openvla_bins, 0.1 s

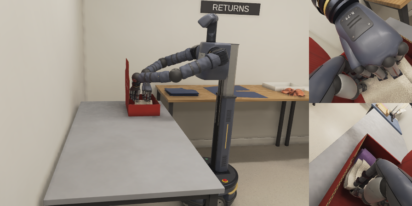R -45 -24 2145, -3 97 25, 16 26 -95, 2, tips 13 32 125, 22 48 125, 5 50 126, -13 48 122, -27 49 110. L -136 -22 2131, -3 97 25, 16 25 -95, 2, tips 14 -37 125, 23 -53 126, 3 -53 126, -13 -47 121, -28 -49 109. Base. Camera 586, 3 -97 -25

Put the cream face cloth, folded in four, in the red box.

126 132 137 128 128 128 0 128 128 128 128 128 128 128 128 128 128 128 128 128 128 128 126 131 137 128 128 128 0 128 128 128 128 128 128 128 128 128 128 128 128 128 128 128 128 128 128
